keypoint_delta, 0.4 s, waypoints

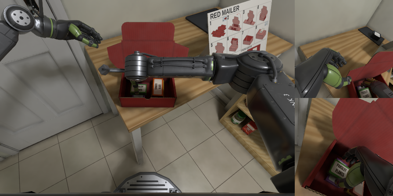R -42 468 405, 0 100 0, 1 0 100, 61, tips 15 9 125, 21 85 125, 4 84 125, -12 85 122, -27 87 110. L -193 317 494, 79 60 -9, -1 -14 -99, 37, tips 15 -20 124, 21 -72 125, 4 -73 125, -12 -73 122, -28 -75 109. Base. Head 0 54. Camera 1326, 0 81 58, 100 0 0

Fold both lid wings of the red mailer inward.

R562446500456493501457498485t500505500i500496500m500497500r500497500l500497500 L500500500500499495500500504t500500500i501500500m500500500r500500500l500500500 B500499500 E501500
